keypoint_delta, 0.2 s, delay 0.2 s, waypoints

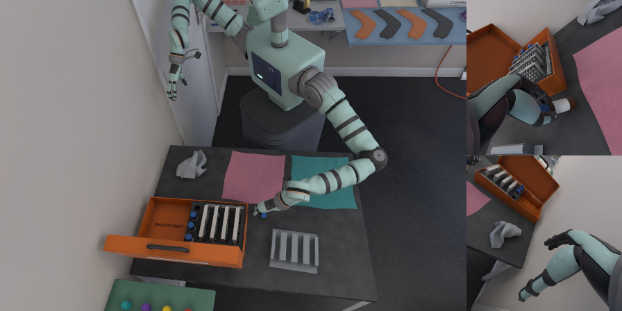R -288 736 893, 0 100 0, -42 0 -91, 81, tips 13 -10 103, 18 89 104, 3 90 105. L 35 960 429, -11 99 10, 97 8 25, 16, tips 12 -24 104, 18 -52 105, 4 -54 105. Base. Camera 1010, -6 80 59, 100 8 0

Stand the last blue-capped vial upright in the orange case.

R500500500500500500500500500t500500500i500500500 L494494532499500442526502451t500491498i500504499m499503499 B500500500
